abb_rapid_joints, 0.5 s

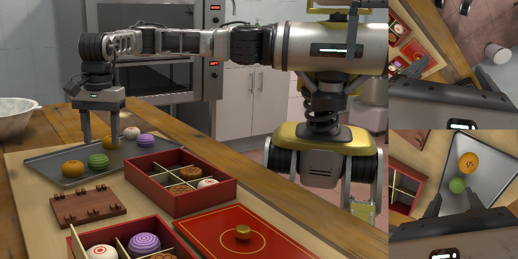R joints 86 94 -84 101 -89 91 2, 336 -506 90, 0 0 -100, 8 -100 0, 57. L joints 125 24 -92 89 122 -102 69, 398 68 312, 0 0 -100, 0 100 0, 110. Torso joints 336. Base. Camera 1115 -53 386, -92 -27 -30, -28 96 1
T_ROB_R: MoveAbsJ [85.7,94.3,-84.3,101.0,-89.2,91.4,1.9], vmax, fine, tool0;
T_ROB_R: g_MoveTo 57.5;
T_ROB_L: MoveAbsJ [125.1,23.5,-92.1,89.2,122.4,-101.9,68.6], vmax, fine, tool0;
T_ROB_L: g_MoveTo 110.0;
Set_torso [336.0];
Set_base [0.0,0.0,0.0];

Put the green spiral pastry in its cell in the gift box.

T_ROB_R: MoveAbsJ [83.9,94.5,-85.7,98.9,-89.8,88.2,-0.5], vmax, fine, tool0;
Set_base [-0.1,0.1,0.0];
